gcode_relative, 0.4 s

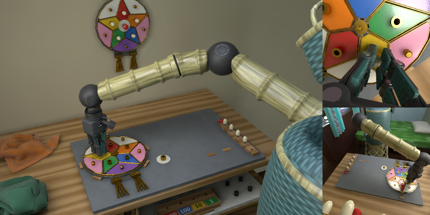R 811 259 842, -1 0 -100, -28 96 1, 12. Camera -221 667 1626, 72 -49 -49, -58 -81 -3

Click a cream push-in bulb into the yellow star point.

G91 G1 X-0.1 Y0.4 Z0.0 A0.1 B-0.2 C0.0 S25.3
